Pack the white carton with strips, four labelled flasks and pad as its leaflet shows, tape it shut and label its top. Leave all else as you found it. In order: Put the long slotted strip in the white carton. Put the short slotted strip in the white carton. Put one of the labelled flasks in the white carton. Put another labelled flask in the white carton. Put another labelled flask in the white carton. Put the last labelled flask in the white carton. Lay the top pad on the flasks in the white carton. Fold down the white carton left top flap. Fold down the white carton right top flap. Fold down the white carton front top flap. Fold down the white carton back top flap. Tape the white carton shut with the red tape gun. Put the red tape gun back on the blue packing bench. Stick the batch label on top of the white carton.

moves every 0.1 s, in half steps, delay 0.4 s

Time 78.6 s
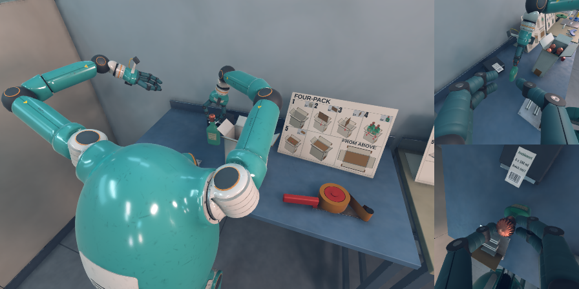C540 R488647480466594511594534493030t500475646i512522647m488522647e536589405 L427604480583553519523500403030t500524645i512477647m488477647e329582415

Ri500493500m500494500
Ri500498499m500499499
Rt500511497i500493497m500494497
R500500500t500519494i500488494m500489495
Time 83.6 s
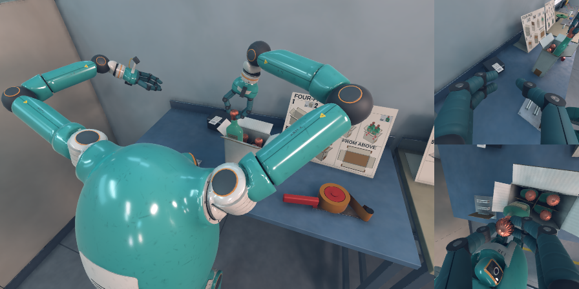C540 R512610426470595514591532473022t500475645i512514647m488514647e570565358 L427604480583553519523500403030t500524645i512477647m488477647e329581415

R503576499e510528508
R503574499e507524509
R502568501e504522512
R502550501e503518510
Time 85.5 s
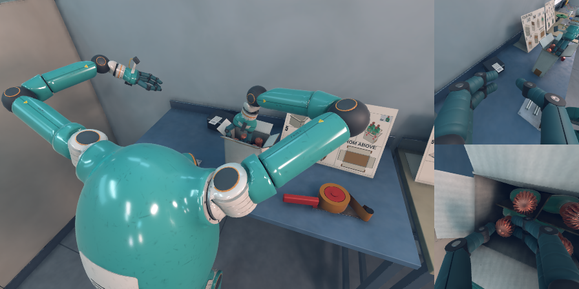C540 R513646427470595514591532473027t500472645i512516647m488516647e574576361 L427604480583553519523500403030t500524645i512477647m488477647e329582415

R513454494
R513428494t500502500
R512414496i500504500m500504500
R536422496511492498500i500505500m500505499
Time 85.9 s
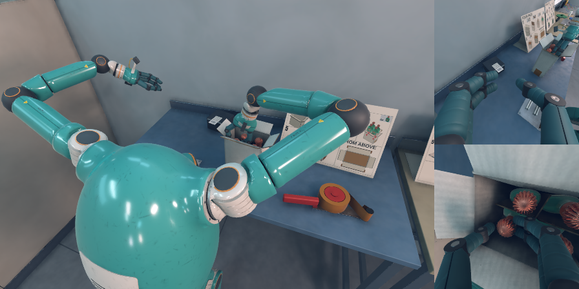C540 R513645427470595514591532473030t500472645i512519647m488519647e574576361 L427604480583553519523500403030t500524645i512477647m488477647e329582415

R565438493527484497500t500499500
R589456487536478496500e527508401
R600466485539474493500m500501500
R603468488541474494500
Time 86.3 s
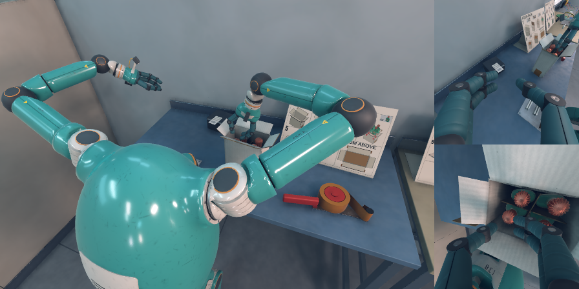C540 R516632425470595514591532473027t500476645i512520646m488520647e575573357 L427604480583553519523500403030t500524645i512477647m488477647e329582415

R605470489541474494500
R605470489543474495500
R605470489543474493500
R605470489543472493500
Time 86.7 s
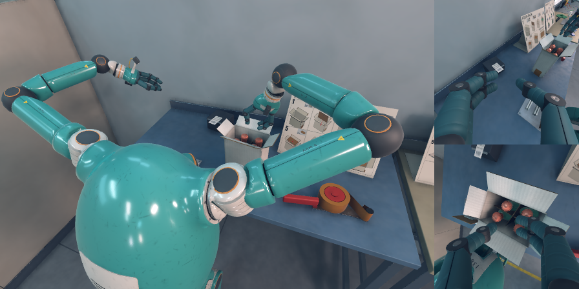C540 R533621423470590532594533495032t500475645i512524646m488524646e579574337 L427604480583553519523500403030t500524645i512477647m488477647e329582415

R603470488541472492500
R605470489541472492500
R604472491541474494500
R593476491536476495500
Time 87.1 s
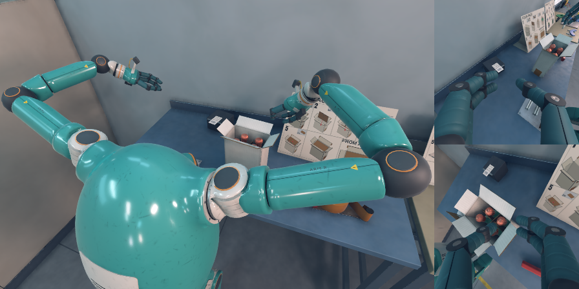C540 R555614420467578552594525522032t500475645i512524646m488524646e580580317 L427604480583553519523500403030t500524645i512477647m488477647e329582415

R576480492532480495500
R542488497519488496500
hold
R499498502501500498500
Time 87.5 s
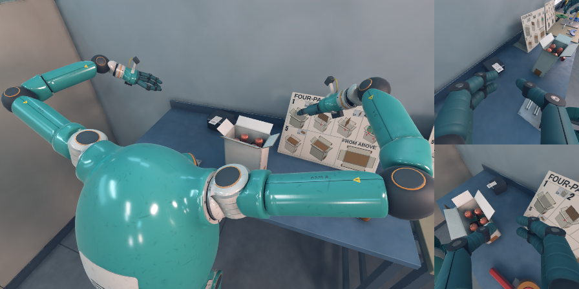C540 R578607417458562567588510546032t500475645i512524646m488524646e578582309 L427604480583553519523500403030t500524645i512477647m488477647e329582415

hold
B499500499
B495498490
B486496475
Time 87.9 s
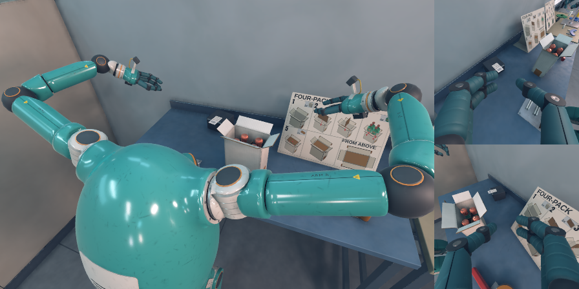C540 R588604416453553571584500555032t500475645i512524646m488524646e579582311 L427604480583553519523500403030t500524645i512477647m488477647e329582415

R500500494 B476494458
B468493444
B463492436
B462491435
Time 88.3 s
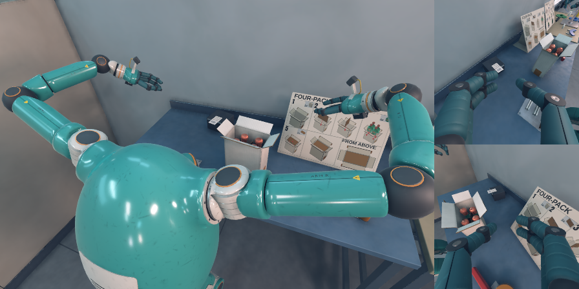C540 R588604414455553571584500554032t500475645i512524646m488524646e579582309 L428604480583553518522500402030t500524645i512477647m488477647e329582415

B465492440
B471494450
B480495464
B491497482
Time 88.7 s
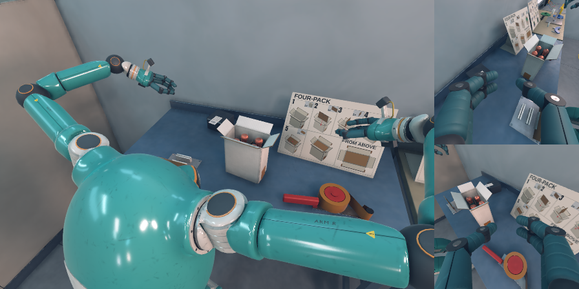C540 R595604378466553578592500540032t500475645i512524646m488524646e569582276 L447604468585553505506500400030t500524645i512477647m488477647e339582420

hold
hold
hold
hold
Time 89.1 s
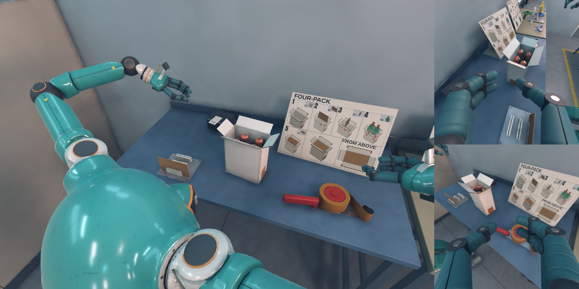C540 R595604342478553582597499526032t500475645i512524646m488524646e554582245 L463604453585553493491501400030t500524645i512477647m488477647e349582422

hold
hold
hold
hold
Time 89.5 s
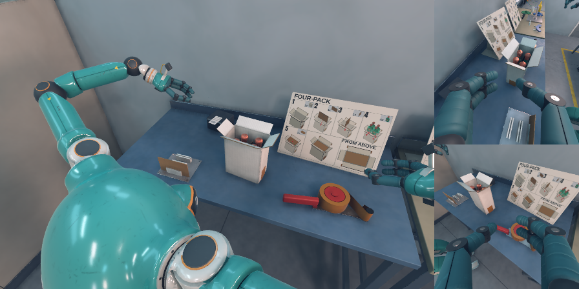C540 R596604342479553582597500525032t500475645i512524646m488524646e554582244 L464604454584553492490500400030t500524645i512477647m488477647e350582423

hold
hold
R502510501 L501510503
R505528504497500501500e504516506 L502526505497500501500e504518506
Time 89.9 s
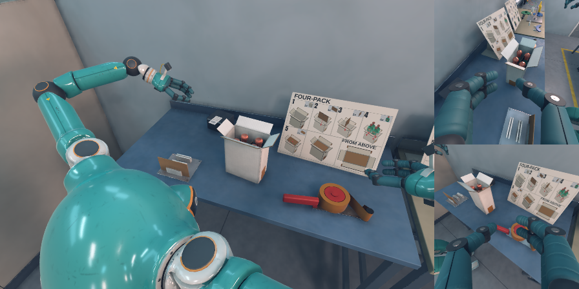C540 R596604341479553582597500525032t500475645i512524646m488524646e554582244 L464604453585553492490500400030t500524645i512477647m488477647e350582423

R504544506497500503500e508532507 L505542504497500503500e505532508
R503554503e504540506 L503554503497500503500e506540507
R501546498502500501500e496536500 L500544500e500534496
R500550496e495534502 L499548497e500532494
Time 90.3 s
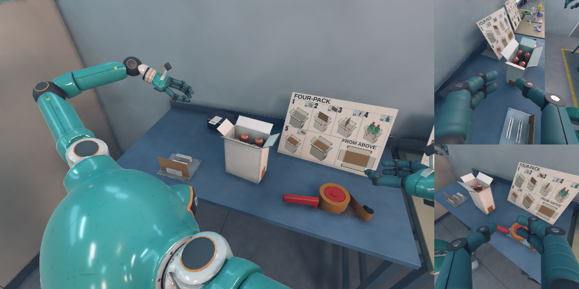C540 R596604341479553582597499525032t500475645i512524646m488524646e554582244 L464605454585553492490500400030t500524645i512477647m488477647e350582423

R497540497e495532502 L499544497e503530493
R498534499e493532502 L498534499e501530492
R500534500e494532504 L498534499e501530492
R501532498e494532504 L499532497e503530493
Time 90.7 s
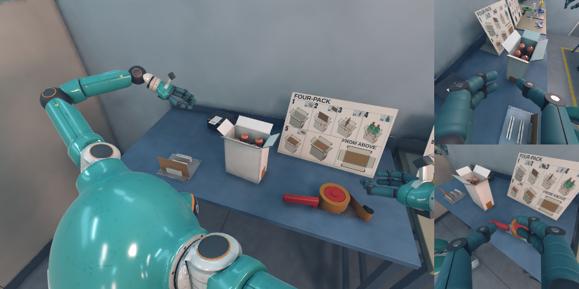C540 R597616342478555581597502525032t500475645i512524646m488524646e555589245 L465616455584554491491498400030t500524645i512477647m488477647e351589424

R499536497e493534502 L499536497e503532493
R498536499e493534502 L501534498e503534493
R498538499503500499500e493536502 L500538500501500498500e503536493
R499538497e493536502 L498538499e501538492
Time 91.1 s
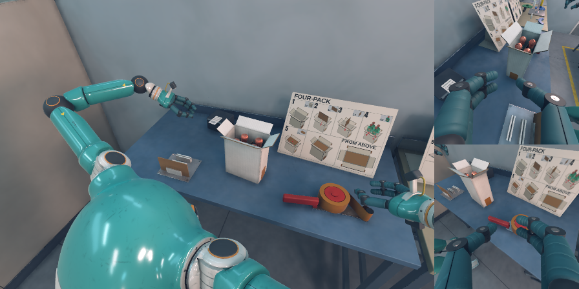C540 R596625342478554581597501525032t500475645i512524646m488524646e553596246 L464625454584554491491499400030t500524645i512477647m488477647e351596422

R499536497e495536502 L499536497e500538494
R499538497e495536502 L499538497e500538496
R499536497e496536500 L499536497503502499500e500538496
R500528500e497536501 L498528499e500536496
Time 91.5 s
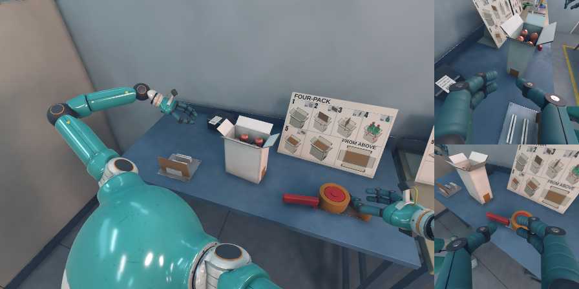C540 R596633342478554581597501525032t500475645i512524646m488524646e552604247 L464633454584554492491499400030t500524645i512477647m488477647e352603421

R500514500501500498500e497526501 L500514500e501528496
L500502500e501512498
Le498502499
hold
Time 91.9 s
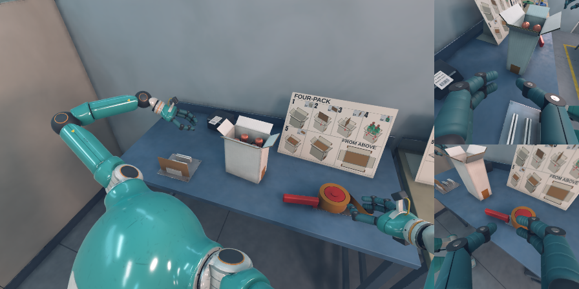C540 R596641341479554582597500525032t500475645i512524646m488524646e551612247 L464641454584553492490500400030t500524645i512477647m488477647e351611419

R500504500
hold
hold
hold
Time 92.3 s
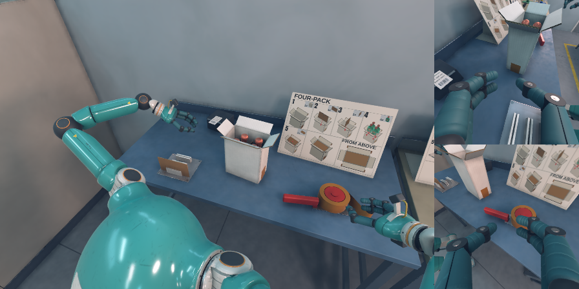C540 R596642341479553582597499525032t500475645i512524646m488524646e550615247 L464642453585553492490501400030t500524645i512477647m488477647e351615419

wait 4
L478510491501502503500t500495500i500505500m500506500
L451520483500508504500
L430526476500512504500t500495500i500506500m500506500
L419530471502514507500i500502499m500502499e464516448
L413532469502514507500t500492497i500507498m500507498e459536450
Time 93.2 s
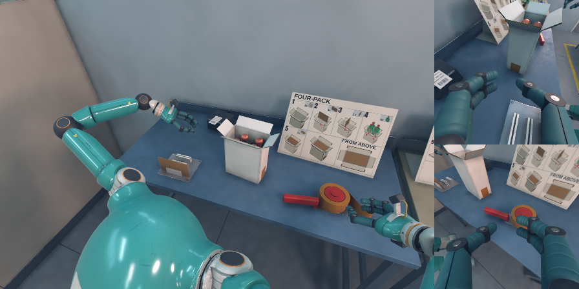C540 R596642341479554582597499525032t500475645i512524646m488524646e550615247 L464642453584553492490500401030t500524645i512477647m488477647e352615419

L411534470501514509500t500497499i500503499m500503499e460548455
L413534471501514509500t500493497i500506498m500506498e464552459
L414534472501514509500t500503502i500498501m500498501e468556460
L426530476501512509500t500502502e473564470
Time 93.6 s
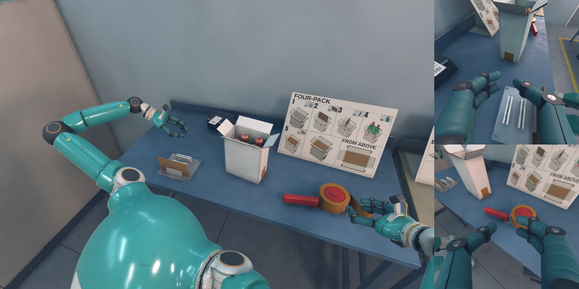C540 R596642341479553582597499525032t500475645i512524646m488524646e550615247 L450648449582556486483501401019t500519645i512483647m488483647e345615409

L452520486502508507500e483556487
L480510497e494530500
L497504501499502502500
hold
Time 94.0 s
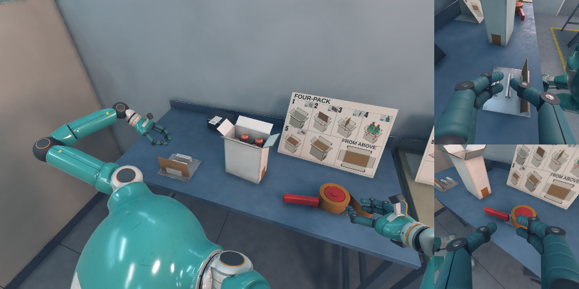C540 R596642341479553582597499525032t500475645i512524646m488524646e550615247 L431655442577560479473501404009t500514643i512487645m488487645e337626399

hold
hold
B500500503
B500500514
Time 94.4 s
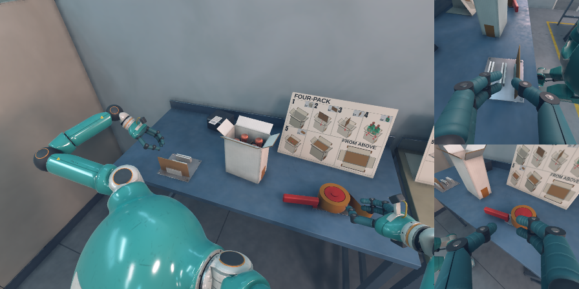C540 R596642341479553582597499525032t500475645i512524646m488524646e550615247 L425658441575562476469501405015t500517646i512484646m488484647e335634398

B500500530
B500500540
B500500539
B500500525
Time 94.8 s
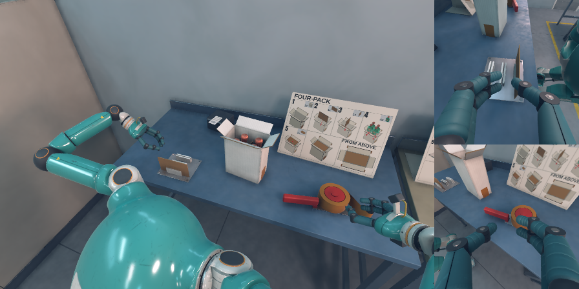C540 R596642342478554582597499526032t500475645i512524646m488524646e550615247 L424658441575562476470500405015t500517646i512484646m488484647e335634398

hold
L501500498
hold
hold
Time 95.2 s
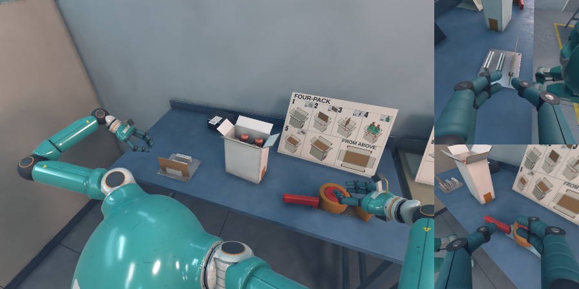C540 R592642359470554579593500536032t500475645i512524646m488524646e557615259 L411658438577562485480500402015t500517646i512484646m488484647e327634387

hold
L507510498499510502500
L515518495501520503500
L519522494500524504500
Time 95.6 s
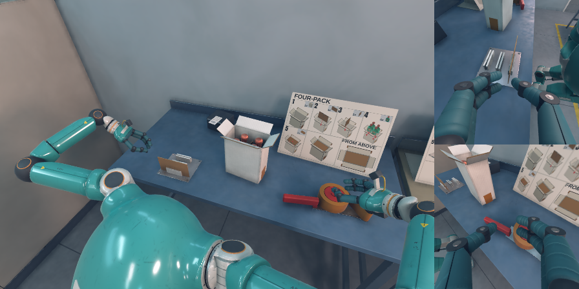C540 R592642359470554579593499536032t500475645i512524646m488524646e558615261 L411658438577562485480501402015t500517646i512484646m488484647e326634385

L517520496500524504500
L510512497
L503504499500504500500
hold
L500500500
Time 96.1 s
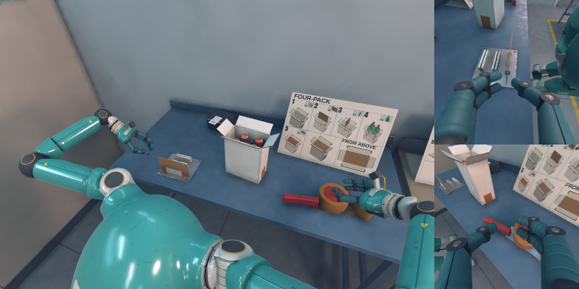C540 R592642359470554579593499536032t500475645i512524646m488524646e558615260 L413661437574564476469500405015t500517646i512484646m488484647e327633391

L502502501
L512512496
L524522492
L530526490497500501500
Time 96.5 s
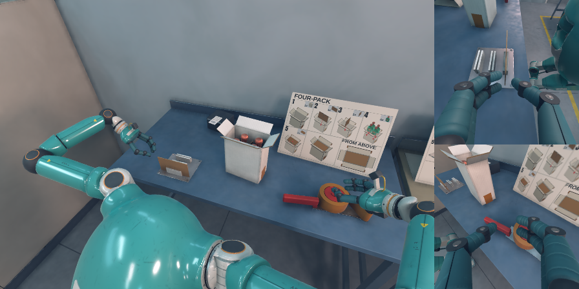C540 R592642359470554579593499536032t500475645i512524646m488524646e558615260 L415662436571564472463500407015t500517646i512484646m488484647e328633394

L530528488
L530528488
L527524491
L517516494
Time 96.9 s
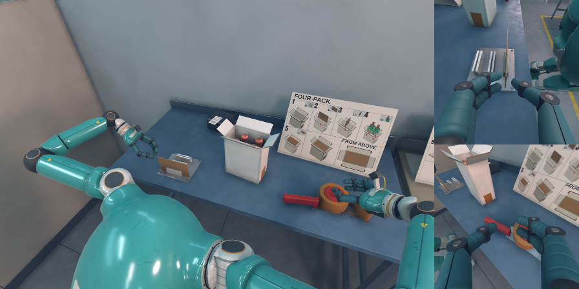C540 R592642359470554579593499536032t500475645i512524646m488524646e558615260 L418666435571564472463500407015t500517646i512484646m488484647e329632394

hold
L500500500
hold
hold
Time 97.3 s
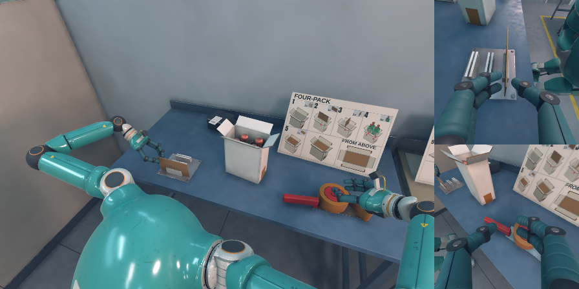C540 R592642359470554579593499536032t500475645i512524646m488524646e558615260 L424671433571564471463499407015t500517646i512484646m488484647e330631397

L500500500500502500500
Lt500494500i500505500m500505500
hold
Lt500494500m500505500
Lt500494500i500505500m500505500
Lt500494500i500505500m500505500
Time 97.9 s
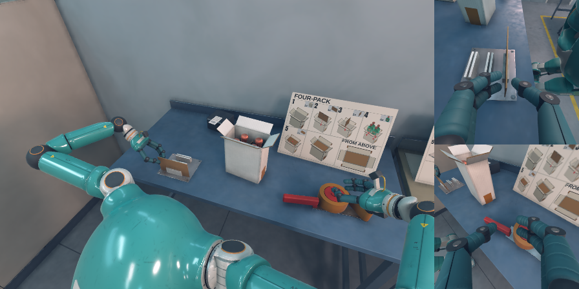C540 R592642359470554579593499536032t500475645i512524646m488524646e558615260 L424671433571564471463499407015t500517646i512484646m488484647e330631398

Li500505500m500505500
L500486500t500499500i500502500m500501500
L500462500t500493497i500504498m500505498
L502442501502500501500t500487493i500509495m500509495
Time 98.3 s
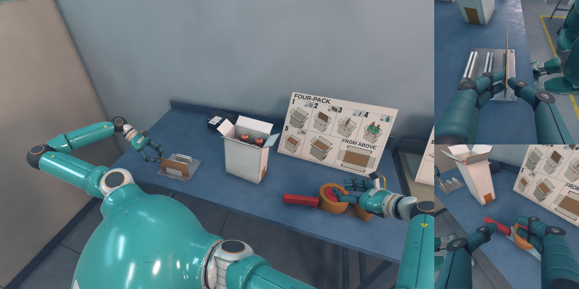C540 R592642359470554579593499536032t500475645i512524646m488524646e558615260 L424671433571564471462499407003t500510646i512489647m488489647e330631398

L504430500506502502500t500483490i500512494m500513494e502506511
L513424501516510504500t500484491m500512494e509502527
L523418500529520507500i500512495
L532412501540524509500
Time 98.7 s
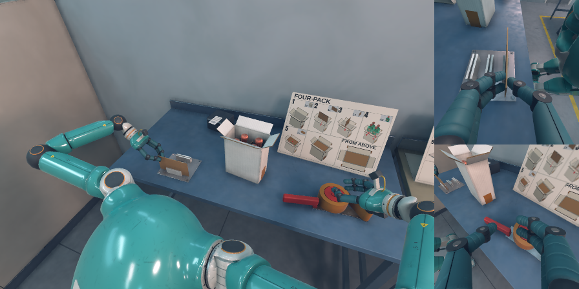C540 R592642359470554579593499536032t500475645i512524646m488524646e558615260 L424668433571564471462499407000t500508646i512491647m488491647e330631398

L534406500544526508500
L534406500545526506500
L535406498544524504500
L537404497544524502500
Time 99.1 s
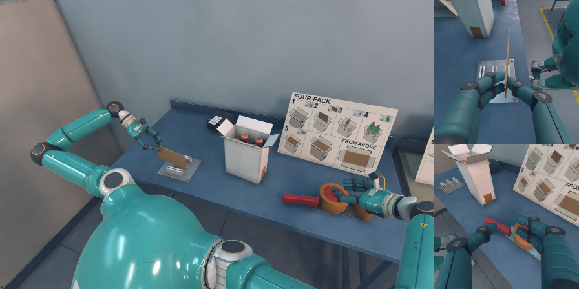C540 R592643359469554579593500536032t500475645i512524646m488524646e558615261 L427652433566570474456509411000t500506645i512492646m488492646e332631403

L542404497545524500500
L548408497544522497500
L555412495545520496500e571456550
L567420493543518493500e570452540
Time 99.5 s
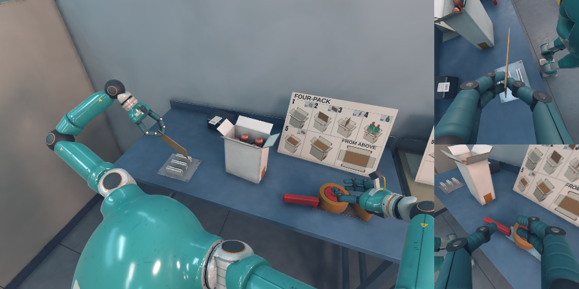C540 R592642359470554579593499536032t500475645i512524646m488524646e558615260 L434632433559580487439534428000t500506645i512492646m488492646e341626417

L576436491542516490500
L588454493541516488500
L596472494540516485500
L600492497538516485500
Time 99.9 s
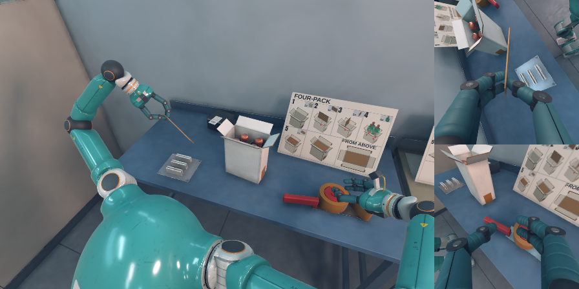C540 R592642359470554579593499536032t500475645i512524646m488524646e558615260 L444611432560580505430555454000t500506645i512492646m488492646e357617431

L600510502539514483500e535496515
L600524508536514477500
L596534511535514475500
L589538515533512476500
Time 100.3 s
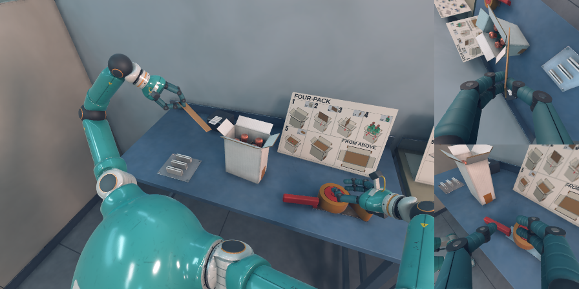C540 R592643359470554579593499536032t500475645i512524646m488524646e558614260 L462600430568571520432571482000t500506645i512492646m488492646e371610436

L580538514528512477500
L557528509518508481500
L524514505508504490500
L504504501
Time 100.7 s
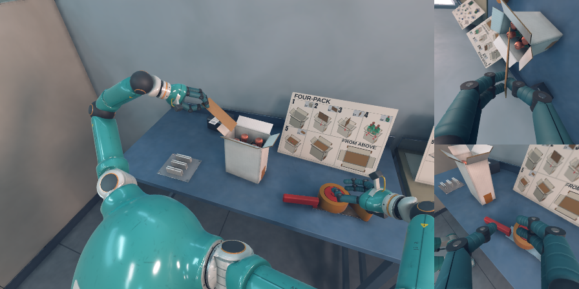C540 R592642359470554579593499536032t500475645i512524646m488524646e558615260 L484604431580552530443581510000t500506645i512492646m488492646e379611440

hold
hold
B500500495
Li500513494 B500500481
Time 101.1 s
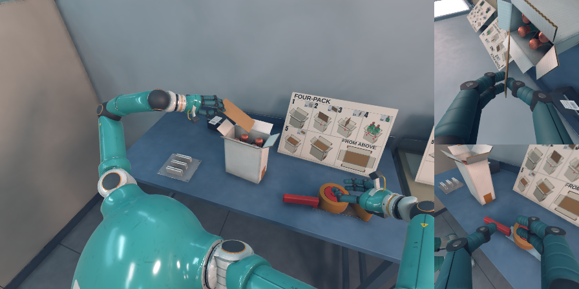C540 R592642359470554579593500536032t500475645i512524646m488524646e558615260 L497609433587538531454586525000t500506645i512492646m488492646e382615444

B500500466
B500500459
B500500466
B500500483
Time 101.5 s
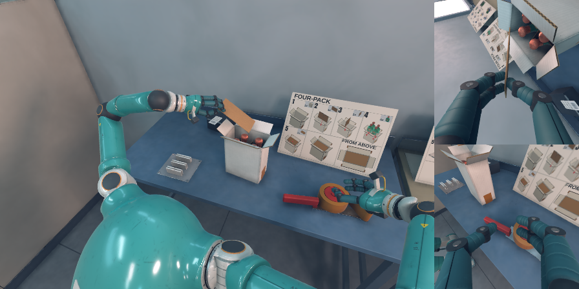C540 R592642359470554579593499536032t500475645i512524646m488524646e558615260 L497609433588537531455586525000t500506645i512492646m488492646e383615444

hold
hold
hold
hold
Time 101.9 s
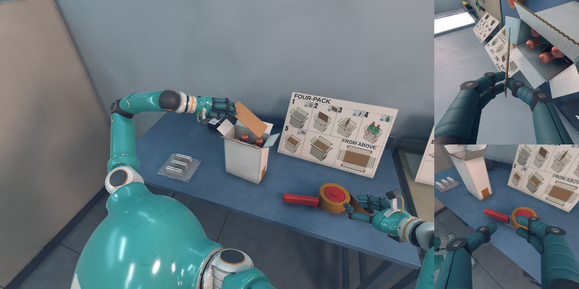C540 R596642342478553582597499526032t500475645i512524646m488524646e551615248 L509609426590537521458586530000t500506645i512492646m488492646e396615449

hold
R481488527492506505500t500504500i500496500m500496500 L497520501497498501500
R460474555482512513500 L497542501
R446466576476516519500t500504500i500496500m500496500 L497552503496498500500
